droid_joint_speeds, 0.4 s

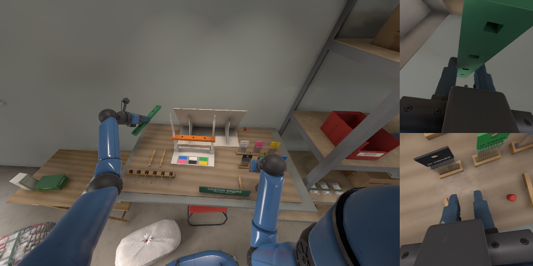R joints 23 0 139 0 -110 0, 429 -363 900, 44 -19 -88, -39 -92 0, 24. L joints 6 52 58 39 -72 140, 831 166 993, 61 -54 -58, 60 79 -10, 29. Torso joints 582. Base. Head -12 44. Camera 111 -16 1513, 71 -14 -69, -20 -98 0

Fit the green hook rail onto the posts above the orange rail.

[0.00, 0.00, 0.00, 0.00, 0.00, 0.00, 0.74, 0.04, 0.23, 0.01, 0.44, -0.57, -0.32, 1.00, 0.000, 0.000, 0.000, 0.000, 0.00, 0.00]
